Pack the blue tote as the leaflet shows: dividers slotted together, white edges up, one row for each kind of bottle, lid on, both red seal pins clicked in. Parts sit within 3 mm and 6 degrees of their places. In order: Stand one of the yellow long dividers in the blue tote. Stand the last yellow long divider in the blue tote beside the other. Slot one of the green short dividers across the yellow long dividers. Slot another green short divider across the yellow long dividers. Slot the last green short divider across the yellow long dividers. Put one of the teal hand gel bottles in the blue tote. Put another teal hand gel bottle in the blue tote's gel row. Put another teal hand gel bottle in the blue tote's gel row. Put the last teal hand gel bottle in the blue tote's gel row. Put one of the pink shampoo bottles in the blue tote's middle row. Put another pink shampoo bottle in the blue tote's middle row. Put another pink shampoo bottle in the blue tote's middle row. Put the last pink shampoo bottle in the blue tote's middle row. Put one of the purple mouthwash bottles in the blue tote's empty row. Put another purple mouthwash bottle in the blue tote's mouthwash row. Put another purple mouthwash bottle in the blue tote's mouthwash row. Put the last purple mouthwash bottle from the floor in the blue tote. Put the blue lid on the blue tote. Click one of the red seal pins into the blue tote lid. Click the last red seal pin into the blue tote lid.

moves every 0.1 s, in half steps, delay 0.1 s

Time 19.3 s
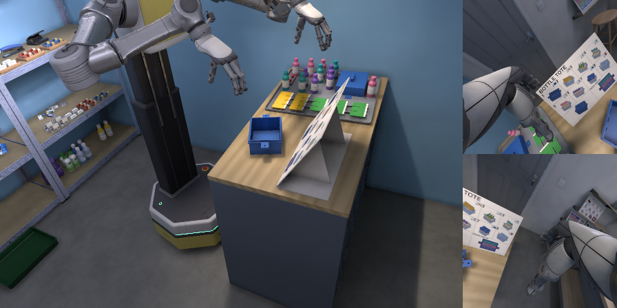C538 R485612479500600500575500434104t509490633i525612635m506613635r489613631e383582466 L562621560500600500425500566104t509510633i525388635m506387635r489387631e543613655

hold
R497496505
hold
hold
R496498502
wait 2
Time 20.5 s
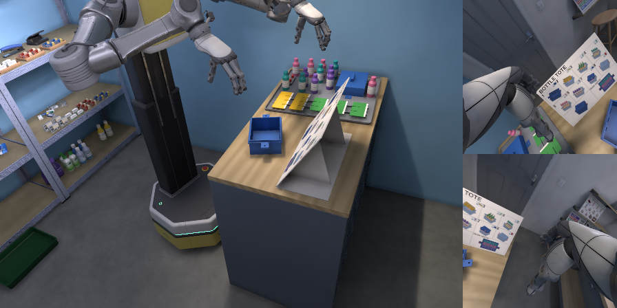C538 R484612479500600500575500434104t509490633i525612635m506613635r489613631e383582466 L562621560500600500425500566086t509510633i520388635m506429623r488420628e543613655

Lm501513471r502522452
Lm501503489
Lm500501494r500500493
Lr500500498
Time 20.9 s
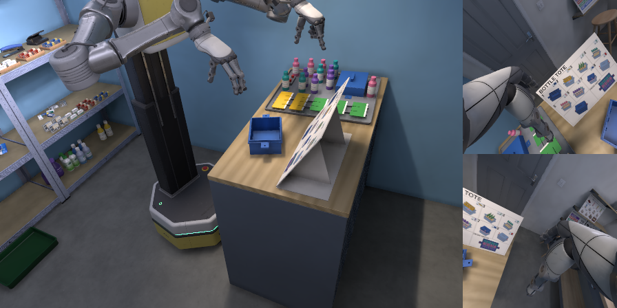C538 R484612479500600500575500434104t509490633i525612635m506613635r489613631e383582466 L562621560500600500425500566073t509510633i517389635m507453585r489457573e543613655

Ri499500500m500496500
Ri497500500m499475496r499483501
Ri494500500m499446477r499454491
Ri493500499m500443458r500434460
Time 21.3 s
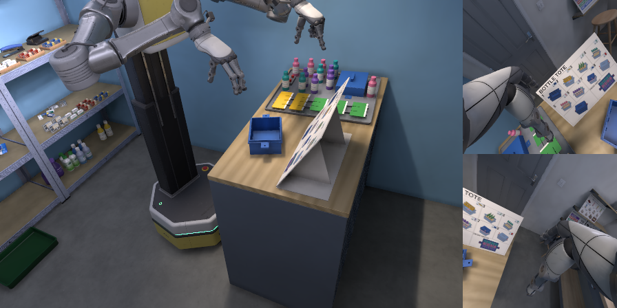C538 R484612479500600500575500434098t509490633i523612635m506596634r488603632e383582466 L562621560500600500425500566073t509510633i517389635m506453581r489457572e543613655

Rm501464454r501450443
Rm501487471r502478452
Rm501497489
Rm500499494r500500493
